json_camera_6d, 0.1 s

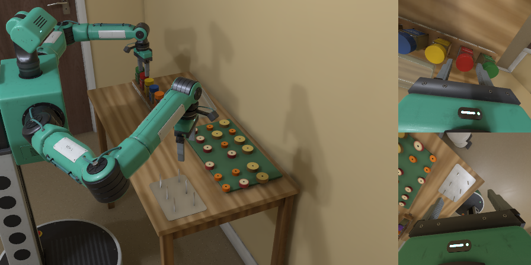R -40 47 1503, -1 83 55, -27 53 -80, 110. L -276 -306 2318, -1 83 55, -55 -47 70, 59. Base. Camera 1154, 1 -83 -55
{"right": {"position": [-0.040, 0.047, 1.503], "rotation": [0.963, 0.158, -0.218, -0.269, 0.531, -0.804], "gripper": 0.110}, "left": {"position": [-0.276, -0.306, 2.318], "rotation": [-0.837, 0.295, -0.461, -0.547, -0.465, 0.696], "gripper": 0.059}, "base": [0.000, 0.000, 0.000]}

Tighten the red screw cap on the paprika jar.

{"right": {"position": [-0.040, 0.047, 1.503], "rotation": [0.963, 0.159, -0.218, -0.269, 0.532, -0.803], "gripper": 0.110}, "left": {"position": [-0.282, -0.341, 2.286], "rotation": [-0.847, 0.286, -0.449, -0.532, -0.470, 0.704], "gripper": 0.059}, "base": [0.000, 0.000, 0.000]}
